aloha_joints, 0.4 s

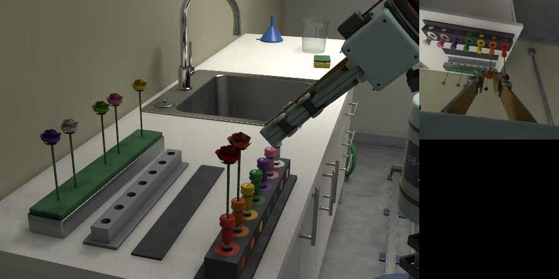R joints -41 33 100 -58 56 120, 788 347 254, 54 -46 -71, 65 76 0, 22. Torso joints 148. Base. Camera 1194 1057 562, -35 -86 -38, -93 37 0
[-0.716, 0.581, 1.752, -1.007, 0.975, 2.096, 0.12, 0.148, 0.000, 0.000, 0.000]

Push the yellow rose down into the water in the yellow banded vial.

[-0.624, 0.511, 1.848, -1.059, 0.911, 2.081, 0.12, 0.148, 0.000, 0.000, 0.000]
